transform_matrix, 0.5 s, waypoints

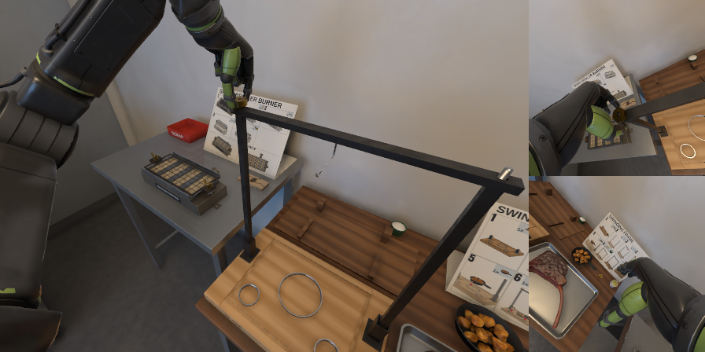R 178 -582 1150, 0 0 -100, 100 -9 0, 96, tips 15 -12 123, 21 106 124, 4 106 125, -13 107 122, -28 104 102. L 513 186 1298, 1 -1 -100, -99 14 -1, 20, tips 14 -23 124, 16 -72 126, 7 -44 73, -10 -42 64, -21 -39 59. Base. Head 16 37. Camera 104 22 1441, 77 21 -60, 27 -96 0
right matrix: 0.093 0.996 0.003 0.178 0.996 -0.093 0.004 -0.582 0.005 0.002 -1.000 1.150; gripper: 0.096; thumb: 0.015 -0.012 0.123; index: 0.021 0.106 0.124; middle: 0.004 0.106 0.125; ring: -0.013 0.107 0.122; little: -0.028 0.104 0.102
left matrix: -0.138 -0.990 0.008 0.513 -0.990 0.138 -0.007 0.186 0.006 -0.009 -1.000 1.298; gripper: 0.020; thumb: 0.014 -0.023 0.124; index: 0.016 -0.072 0.126; middle: 0.007 -0.044 0.073; ring: -0.010 -0.042 0.064; little: -0.021 -0.039 0.059
base: 0.000 0.000 0.000
head: 0.271 0.649

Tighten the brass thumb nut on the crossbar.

left matrix: -0.138 -0.990 0.008 0.513 -0.990 0.138 -0.007 0.186 0.006 -0.009 -1.000 1.296; gripper: 0.023; thumb: 0.015 -0.020 0.124; index: 0.015 -0.074 0.125; middle: 0.007 -0.044 0.075; ring: -0.010 -0.040 0.066
head: 0.270 0.650
